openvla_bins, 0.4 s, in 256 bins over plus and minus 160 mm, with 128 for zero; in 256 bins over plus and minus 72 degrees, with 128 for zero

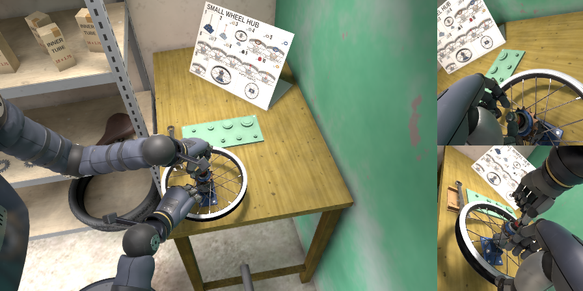R -98 162 887, 19 34 92, 33 -90 27, 40, tips 15 20 124, 21 75 125, 4 74 126, -12 75 122, -27 77 109. L -45 64 942, 14 64 76, -45 72 -52, 12, tips 18 -28 106, 18 -66 107, 6 -43 74, -10 -40 66, -21 -39 59. Base. Camera 897, -6 -63 -77

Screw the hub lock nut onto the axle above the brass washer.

128 128 128 128 128 128 107 128 128 128 128 128 128 128 128 128 128 128 128 128 128 128 127 129 129 126 113 109 31 128 128 128 128 128 128 128 128 128 128 128 128 128 128 128 128 128 128
